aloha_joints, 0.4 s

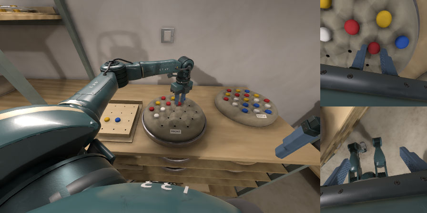R joints 119 44 -87 122 -60 98 -100, 323 -141 272, 0 0 -100, 0 -100 0, 110. L joints 89 39 -89 74 -90 90 -78, 559 252 99, -1 0 -100, 92 -39 -1, 31. Torso joints 355. Base. Head 36 40. Camera 98 50 473, 62 45 -64, 59 -80 0
[1.558, 0.682, -1.561, 1.297, -1.579, 1.576, -1.356, 0.28, 2.075, 0.767, -1.513, 2.121, -1.044, 1.716, -1.737, 1.00, 0.355, 0.000, 0.000, 0.000, 0.636, 0.700]

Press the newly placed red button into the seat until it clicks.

[1.563, 0.682, -1.559, 1.298, -1.577, 1.582, -1.356, 0.12, 2.075, 0.767, -1.513, 2.121, -1.044, 1.716, -1.737, 1.00, 0.355, 0.000, 0.000, 0.000, 0.636, 0.700]
